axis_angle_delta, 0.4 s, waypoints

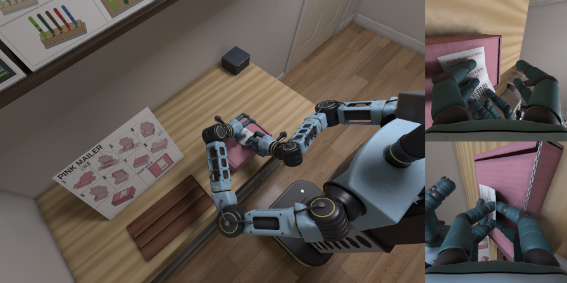R 439 112 897, 79 -1 -62, -62 0 -79, 0, tips 19 -6 129, 19 4 130, -19 4 131, -19 -5 130. L 502 91 918, -2 -77 -64, -2 -64 77, 64, tips 18 40 131, 19 -40 131, -19 -39 131, -19 40 131. Base. Camera 182 485 1774, 38 -25 -89, -67 -73 -8

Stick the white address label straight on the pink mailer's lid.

right position: 0.0 0.1 0.1; rotation: 0.14 -0.92 0.37 0.1; thumb: 0.0 2.6 -1.8; index: 0.0 -3.9 -3.8; middle: 0.0 -4.1 -4.0; ring: 0.0 4.2 -3.7
left position: 0.0 0.0 -1.4; rotation: -0.09 -0.53 0.84 0.1; gripper: 6.4; thumb: 0.0 0.0 0.0; index: 0.0 -0.1 0.0; middle: 0.0 -0.3 0.0; ring: 0.0 -0.1 0.0
base: 0.0 0.0 0.0
